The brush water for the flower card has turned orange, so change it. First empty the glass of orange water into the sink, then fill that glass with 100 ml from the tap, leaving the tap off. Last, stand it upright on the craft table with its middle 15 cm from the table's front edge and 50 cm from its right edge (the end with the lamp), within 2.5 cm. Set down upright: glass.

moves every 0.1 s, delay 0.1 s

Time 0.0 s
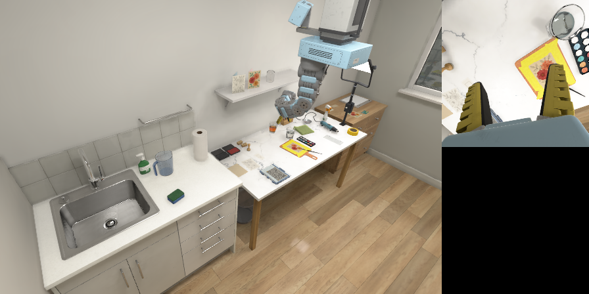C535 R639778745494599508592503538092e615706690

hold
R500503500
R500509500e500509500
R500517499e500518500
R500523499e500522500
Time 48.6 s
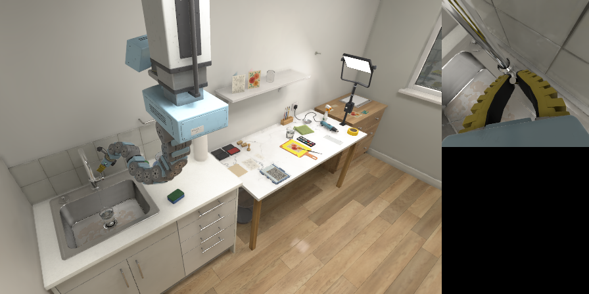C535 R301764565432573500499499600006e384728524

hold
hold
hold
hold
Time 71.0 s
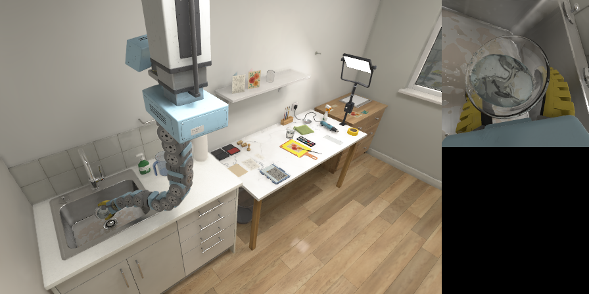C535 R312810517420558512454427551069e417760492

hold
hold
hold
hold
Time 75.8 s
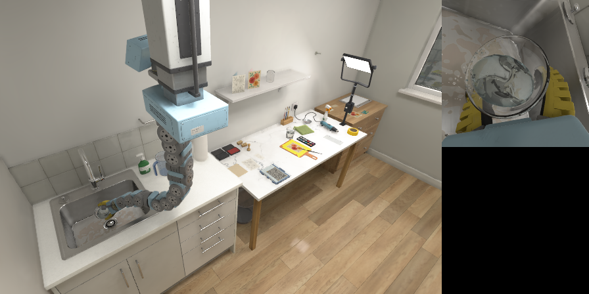C535 R312810517420558512454427550069e417760492

R500499500504497500500
R500499501504497500500
R500499500504498501500
R499499500504498501500
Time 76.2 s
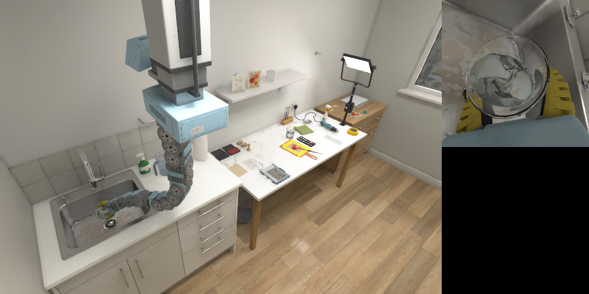C535 R312810517419558512452424544069e418760493

hold
R500499500
hold
hold
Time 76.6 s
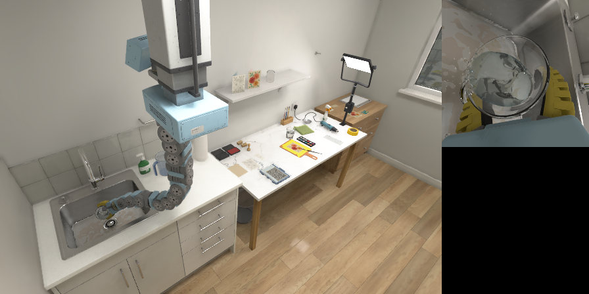C535 R312810517419557512452423541069e418760493

hold
hold
hold
hold
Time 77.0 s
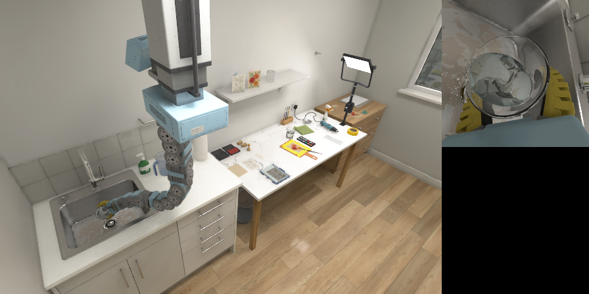C535 R312810517419557512452423541069e418760493

hold
hold
hold
hold
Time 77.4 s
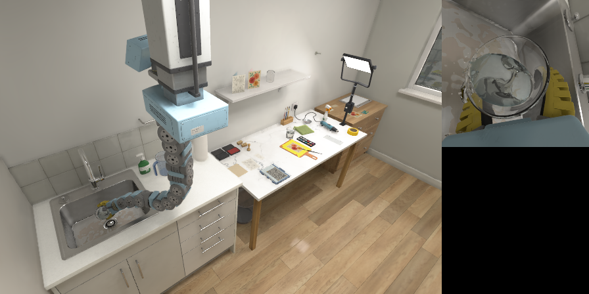C535 R312810517419557512452423541069e418760493

hold
hold
hold
hold
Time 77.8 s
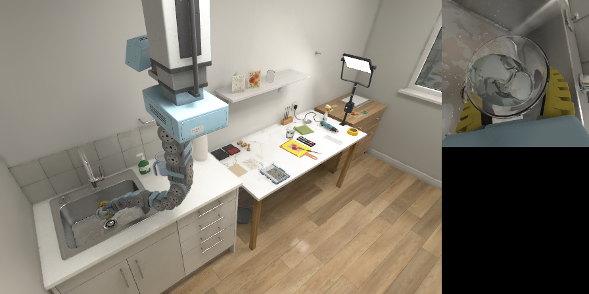C535 R312810517419557512452423541069e418760493

R500499500498501500500
R500498500495503500500
R500497500493505500500
R500497499491507500500e497499494
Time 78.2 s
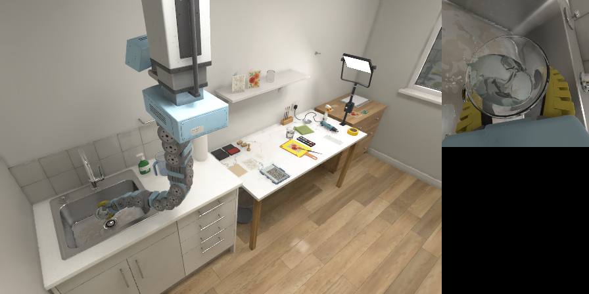C535 R312810517419558512453425547069e418760492

R500497500490508500500
R500497499489508500500
R500496498488508500500
R501495498488508499500
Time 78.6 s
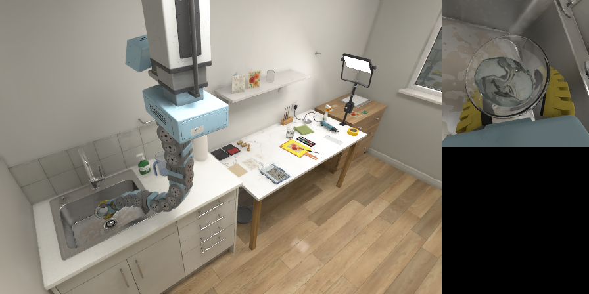C535 R312809516421560512460434564069e416758488

R501492497488508499500
R502488496487509499500
R502486495486509499500
R500484495486509500500
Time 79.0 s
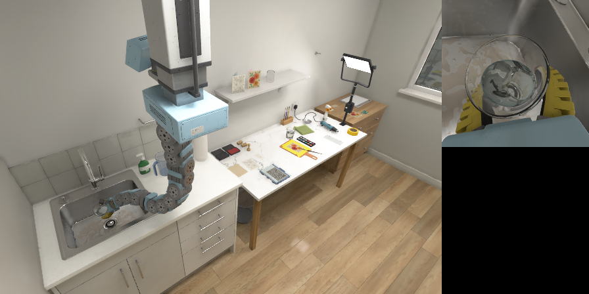C535 R314805514423563510469449580069e413754481

R500484495486509499500
R501484495486510499500
R502484494486509499500
R502484495486509499500
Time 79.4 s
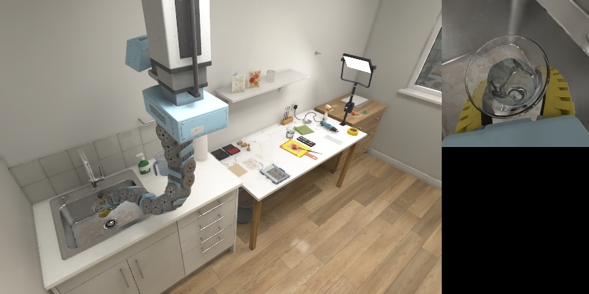C535 R314798512425566507481469593069e409748475

R502485495486509499500
R501486494486509499500e492486492
R501487495488508499500
R500488496490506499500
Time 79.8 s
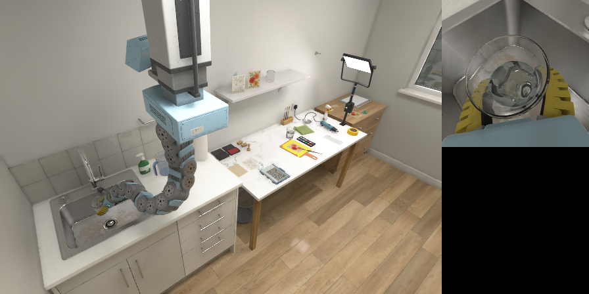C535 R315792510427569502494490599069e405741470

R500491498493505500500
R500494499495503500500
R500497498
R499498499499500500500
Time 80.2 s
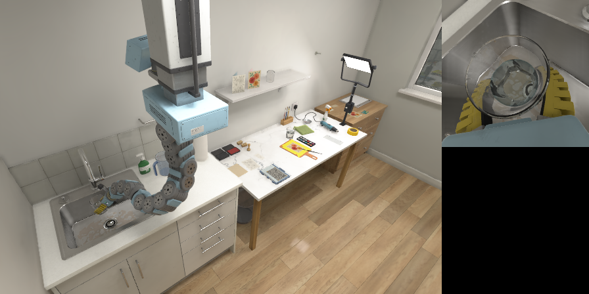C535 R316789509428569500500500600069e404738469

hold
hold
hold
hold
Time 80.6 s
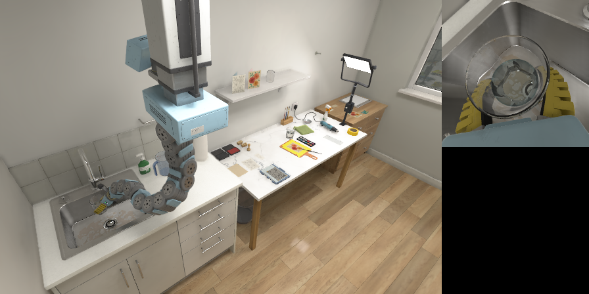C535 R316789509428569500500501600069e404738469

hold
hold
hold
hold
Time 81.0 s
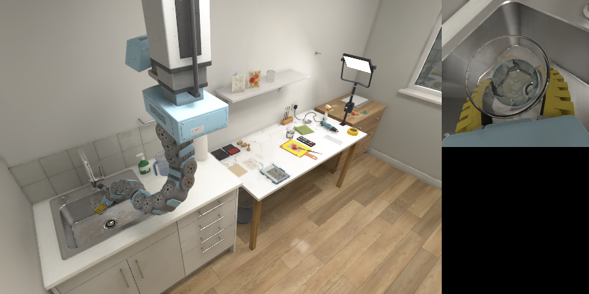C535 R316789509428569500500501600070e404738469

R500500501502499500500
R500501501505497500500
R499502501507495501500
R499503502509494501500
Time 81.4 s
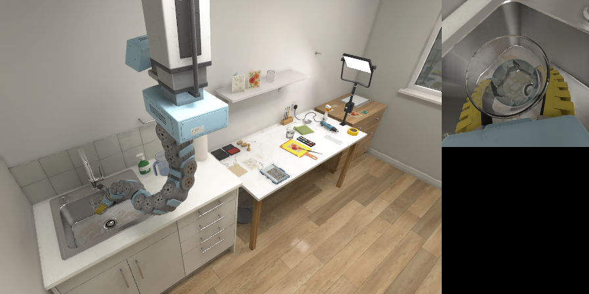C535 R315790509428569501497495600069e405740470

R499503503512493501500
R499504503514491501500
R499505504514490501500
R499505503514491501500
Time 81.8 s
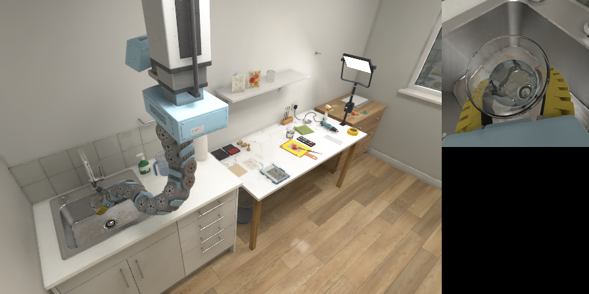C535 R315792510426568505485477596069e408745472

R499505503514491502500
R499505503515490502500
R499505504515490501500
R499505502514491501500e511512513
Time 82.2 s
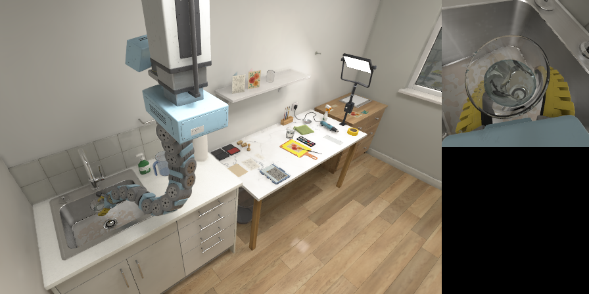C535 R314795511424564508472456585069e412750476

R499505502514491501500
R500506502514490501500
R500506502514490501500
R499504503513491501500
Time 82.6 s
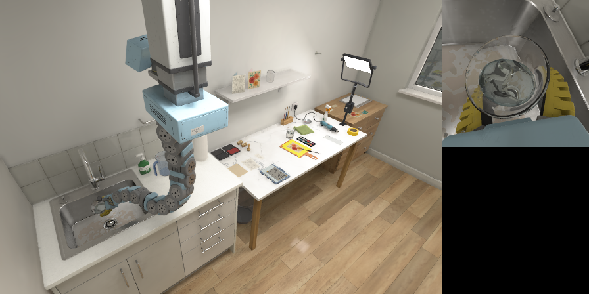C535 R314798512422561510461438568069e417755483

R499502502511493501500
R499500502509495501500
R500499500506496501500
R499498501505496500500
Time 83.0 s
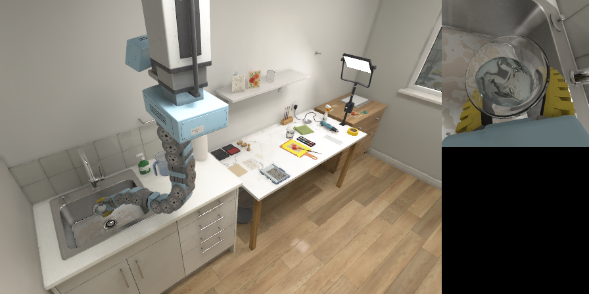C535 R313799513420559512456428553069e419757486

R500499500505497500500
R499498500504497500500
R500499500504497500500
R499499501504497501500
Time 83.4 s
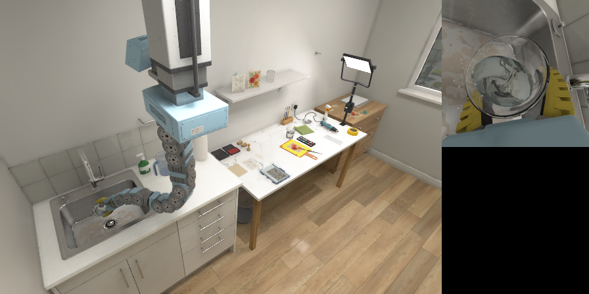C535 R313799513419558512453425546069e420757488

R500499500504497500500
R500499500504498500500
R500499500504498500500
R500500500503498500500
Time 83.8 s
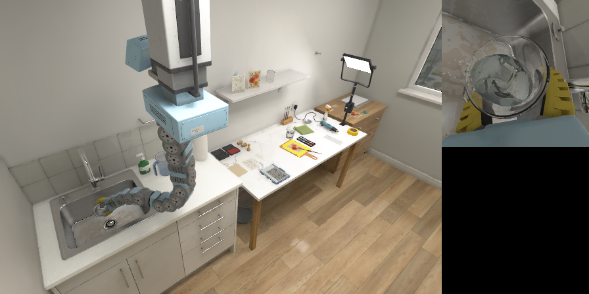C535 R313799513419557512451422539069e421757489

R500499500502498500500
hold
hold
hold
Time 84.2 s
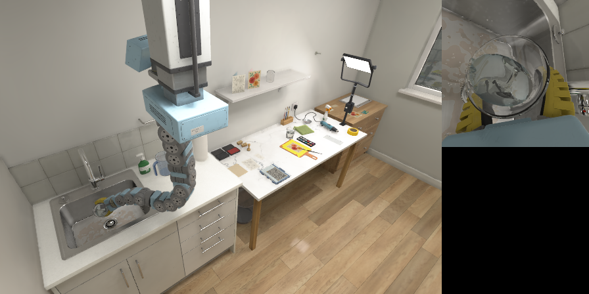C535 R313799513418557512450421536069e421758490

hold
hold
hold
hold
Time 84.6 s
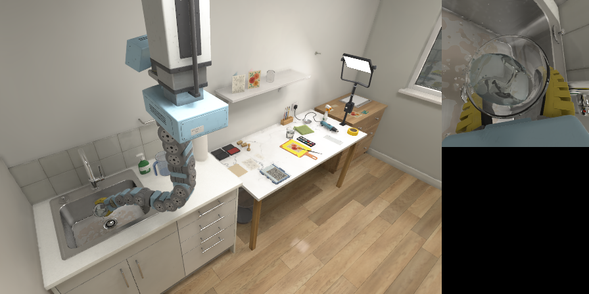C535 R313799513418557512450421536069e421758490

hold
hold
hold
hold
